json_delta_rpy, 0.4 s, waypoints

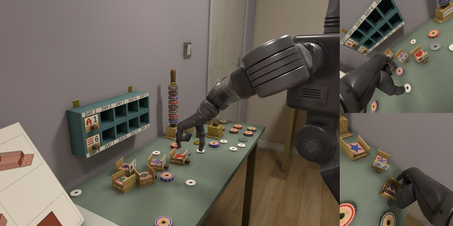R 633 -104 52, 0 0 -100, 93 37 0, 44, tips 15 6 124, 15 87 126, 6 43 74, -10 40 66, -22 39 59. L 260 421 132, 0 0 -100, -91 -42 0, 44, tips 15 -6 124, 15 -87 125, 6 -44 74, -9 -40 66, -21 -39 59. Base. Camera -317 993 499, 73 -61 -29, -64 -77 -1

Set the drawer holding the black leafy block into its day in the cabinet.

{"right": {"position": {"x": 0.0, "y": 0.0, "z": -6.0}, "rotation": {"roll": 0.1, "pitch": -0.1, "yaw": 0.1}, "grip": 0.45, "thumb": {"thumb_x": 0.1, "thumb_y": 0.5, "thumb_z": 0.0}, "index": {"index_x": 0.0, "index_y": 0.2, "index_z": 0.0}, "middle": {"middle_x": 0.0, "middle_y": 0.5, "middle_z": -0.7}, "ring": {"ring_x": 0.0, "ring_y": 0.2, "ring_z": -0.2}, "little": {"little_x": 0.3, "little_y": -0.3, "little_z": -0.5}}, "left": {"position": {"x": -0.2, "y": -0.3, "z": 0.0}, "rotation": {"roll": 0.0, "pitch": 0.0, "yaw": 0.1}, "thumb": {"thumb_x": 0.1, "thumb_y": -0.1, "thumb_z": 0.0}, "index": {"index_x": -0.7, "index_y": -0.9, "index_z": 0.0}, "middle": {"middle_x": 0.0, "middle_y": 0.0, "middle_z": -1.0}, "little": {"little_x": 0.2, "little_y": 0.0, "little_z": 0.1}}}
